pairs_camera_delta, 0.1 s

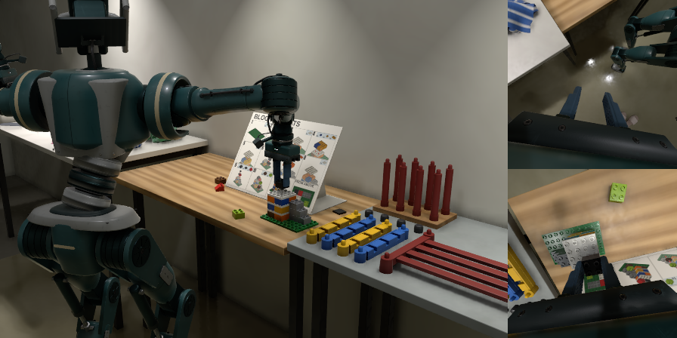R 87 39 1557, 1 96 28, -65 -20 73, 30. L -843 -235 1783, 35 90 25, -4 28 -96, 40. Base. Camera 584, -1 -96 -28

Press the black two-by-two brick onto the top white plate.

R: position x=-1 y=+3 z=+1 grip=-30 | base forward=+0 left=+0 turn_left=+0.0
